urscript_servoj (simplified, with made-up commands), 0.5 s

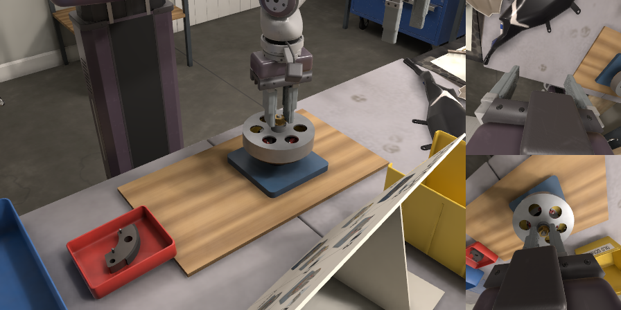R joints -33 48 31 71 0 29 -132, 437 56 121, 1 0 -100, 26 97 1, 25. L joints 32 34 25 93 0 26 -21, 403 400 193, 1 1 -100, 18 -98 -1, 94. Torso joints 789. Base. Camera 1022 -412 596, -68 42 -60, 54 84 -2
right: servoj([-0.5765, 0.8405, 0.5476, 1.2337, -0.0005, 0.5091, -2.3054])
right: rq_move(187)
left: servoj([0.5501, 0.6001, 0.4414, 1.6317, -0.0032, 0.4533, -0.3694])
left: rq_move(0)
set_torso([0.789])
set_base([0.000, 0.000, 0.0000])

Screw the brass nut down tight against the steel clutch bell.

right: servoj([-0.5772, 0.8424, 0.5455, 1.2315, -0.0016, 0.5139, -2.2871])
right: rq_move(255)
set_base([0.000, 0.000, 0.0002])
